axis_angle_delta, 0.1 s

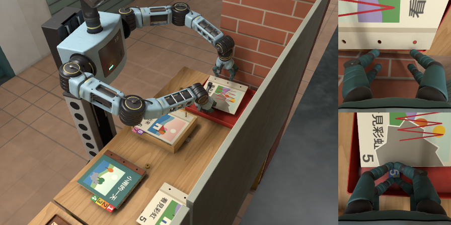R 546 81 34, 8 53 -84, 99 -16 -1, 0, tips 18 -8 130, 19 5 130, -19 6 130, -19 -7 129. L 580 301 79, 4 25 -97, -99 16 0, 62, tips 19 39 131, 19 -39 131, -19 -38 131, -19 39 131. Base. Camera 771 -929 1048, -28 64 -71, 94 35 -5

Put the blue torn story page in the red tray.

right position: -0.1 0.7 -0.2; rotation: -1.00 0.09 -0.01 2.8; thumb: 0.0 0.2 0.0; index: 0.0 -0.4 -0.2; middle: 0.0 -0.2 -0.1; ring: 0.0 0.1 -0.1
left position: 0.0 -0.6 -2.1; rotation: -1.00 -0.06 -0.03 1.0; gripper: 5.9; thumb: 0.3 -0.1 0.0; index: 0.0 0.1 0.0; middle: 0.0 -0.1 0.0; ring: 0.0 0.0 0.0
base: 0.0 0.0 0.0
